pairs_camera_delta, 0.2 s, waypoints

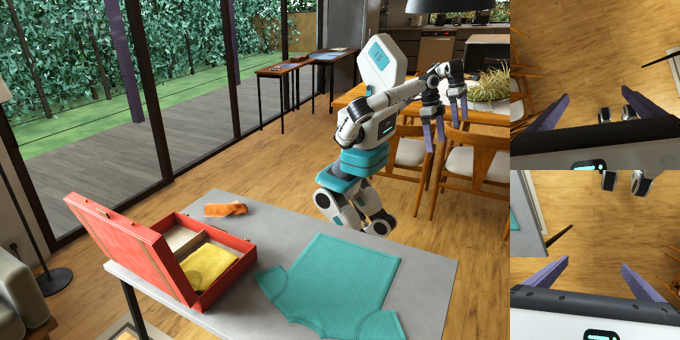R 750 -108 1424, 26 93 27, 67 -37 64, 128. L 981 -234 1640, 26 93 27, -68 37 -63, 128. Base. Camera 1672, -7 -89 -45

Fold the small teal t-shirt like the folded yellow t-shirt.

R: position x=+0 y=+1 z=+0 rotation rx=+0.1 ry=+0.0 rz=+0.0 | L: position x=+1 y=+1 z=+0 rotation rx=+0.1 ry=+0.0 rz=+0.0 | base forward=+13 left=+0 turn_left=-2.5
